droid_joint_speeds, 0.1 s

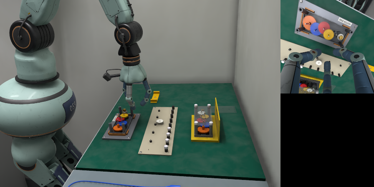R joints 18 24 127 5 22 -96, 350 -121 83, 0 0 -100, 30 95 0, 33, tips 0 -24 146, 21 12 146, -21 12 146. Torso joints 291. Base. Camera 426 -980 475, -6 92 -38, 100 3 -8

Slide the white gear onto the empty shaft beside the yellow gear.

[-0.05, 0.47, -0.70, -0.07, 0.24, -0.55, 0.76, 0.000, 0.000, 0.000, 0.000, 0.000, 0.000, 0.000, 0.000, 0.000, 0.000, 0.000, 0.000, 0.00]
